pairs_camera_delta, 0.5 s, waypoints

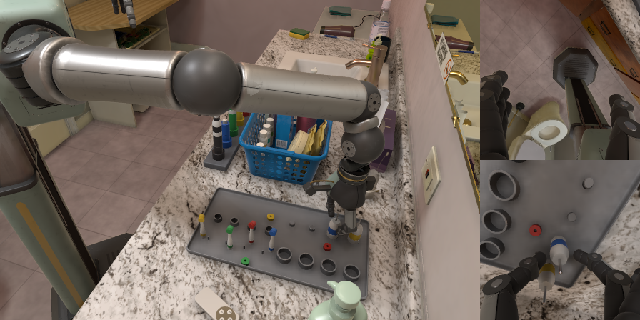R 225 141 786, -2 74 67, -19 -66 73, 34, tips 0 -27 145, 23 102 129, 0 25 147, -23 101 131. L -346 -447 1039, 0 77 64, 42 58 -70, 126, tips 0 76 145, 23 -74 147, 0 -74 147, -23 -74 147. Base. Camera 670, 0 -77 -64

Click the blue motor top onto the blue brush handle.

R: position x=+0 y=+2 z=+2 rotation rx=+0.1 ry=+0.1 rz=-0.1 grip=-18 thumb thumb_x=+0 thumb_y=+8 thumb_z=+0 index index_x=+0 index_y=+0 index_z=+1 middle middle_x=+0 middle_y=-11 middle_z=+0 ring ring_x=+0 ring_y=+2 ring_z=-2 | L: position x=-1 y=+0 z=+0 rotation rx=+0.0 ry=+0.1 rz=-0.1 | base forward=+0 left=+0 turn_left=+0.0
